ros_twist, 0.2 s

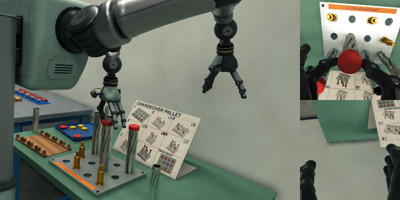R 562 -426 425, 35 0 -94, 1 100 0, 126, tips 0 -75 145, 23 74 147, 0 74 147, -23 74 147. L 312 -54 239, 0 -1 -100, 1 100 -1, 39, tips 0 29 144, 23 -78 145, 0 -28 146, -23 -78 145. Base. Camera -347 -810 524, 76 62 -18, 65 -75 12

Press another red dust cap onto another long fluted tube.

right_twist: {linear: {x: 0.000, y: 0.000, z: 0.000}, angular: {x: 0.00, y: 0.00, z: 0.00}}
right_gripper: {position: 0.126}
right_thumb: {thumb_x: 0.000, thumb_y: 0.000, thumb_z: 0.000}
right_index: {index_x: 0.000, index_y: 0.000, index_z: 0.000}
right_middle: {middle_x: 0.000, middle_y: 0.000, middle_z: 0.000}
right_ring: {ring_x: 0.000, ring_y: 0.000, ring_z: 0.000}
left_twist: {linear: {x: 0.002, y: -0.003, z: -0.030}, angular: {x: 0.00, y: 0.00, z: 0.00}}
left_gripper: {position: 0.024}
left_thumb: {thumb_x: 0.000, thumb_y: 0.000, thumb_z: 0.000}
left_index: {index_x: 0.000, index_y: 0.000, index_z: 0.000}
left_middle: {middle_x: 0.000, middle_y: 0.000, middle_z: 0.000}
left_ring: {ring_x: 0.000, ring_y: 0.000, ring_z: 0.000}
cmd_vel: {linear: {x: 0.000, y: 0.000}, angular: {z: 0.00}}
